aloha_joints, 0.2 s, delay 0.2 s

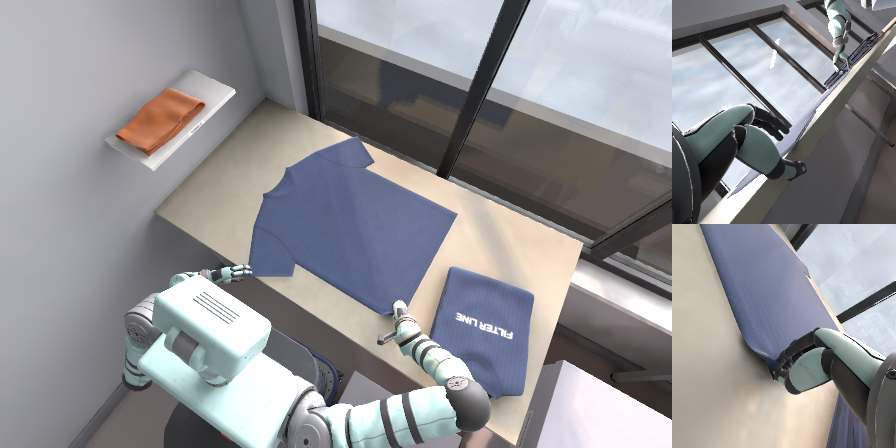R joints -67 141 35 118 -5 -22 127, 432 -275 11, 4 2 -100, 88 46 4, 0, tips 14 37 100, 17 49 103, 4 50 103. L joints -29 13 18 125 122 -67 -65, 294 250 8, 53 -48 -70, -52 47 -71, 44, tips 12 -11 104, 18 -68 105, 3 -67 105. Torso joints 211. Base. Camera 140 -255 1151, 38 25 -89, 50 -87 -3
[-0.513, 0.220, 0.307, 2.185, 2.129, -1.165, -1.133, 0.54, 0.012, -0.011, 0.104, 0.018, -0.068, 0.105, 0.003, -0.067, 0.105, -1.175, 2.468, 0.614, 2.058, -0.085, -0.379, 2.212, 0.00, 0.014, 0.037, 0.100, 0.017, 0.049, 0.103, 0.004, 0.050, 0.103, 0.211, 0.000, 0.000, 0.000]

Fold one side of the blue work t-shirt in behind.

[-0.510, 0.220, 0.305, 2.184, 2.126, -1.163, -1.130, 0.55, 0.012, -0.011, 0.104, 0.018, -0.068, 0.105, 0.003, -0.067, 0.105, -1.181, 2.491, 0.613, 2.037, -0.109, -0.375, 2.249, 0.00, 0.016, 0.053, 0.093, 0.017, 0.034, 0.098, 0.004, 0.041, 0.101, 0.211, 0.000, 0.000, 0.000]
